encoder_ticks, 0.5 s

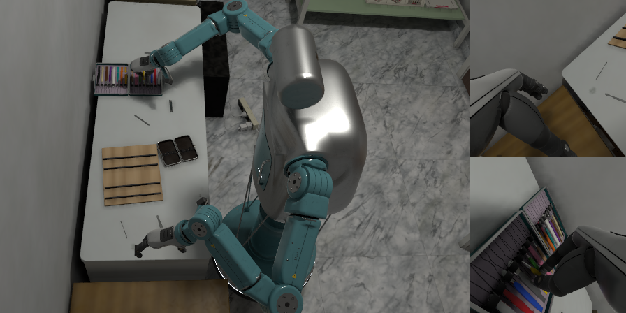R joints 64 68 -73 102 29 -65 45, 534 -461 206, -3 -42 -91, 100 -8 0, 0, tips 15 34 125, 16 52 126, 7 44 72. L joints 34 60 -12 131 51 -90 40, 465 322 334, 0 0 -100, -100 0 0, 96, tips 15 12 123, 21 -106 124, 4 -106 125. Torso joints 257. Base. Camera 471 874 1598, -15 -56 -82, -99 9 13
2775,2827,1217,3210,2381,1313,2563,0,15,34,125,16,52,126,7,44,72,2429,2734,1908,3534,2627,1020,2505,96,15,12,123,21,-106,124,4,-106,125,257,0,0,2048

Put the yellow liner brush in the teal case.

2774,2817,1218,3215,2375,1300,2570,0,15,37,124,16,54,125,7,44,71,2429,2734,1909,3534,2628,1020,2504,96,15,12,123,21,-106,124,4,-106,125,257,0,0,2048
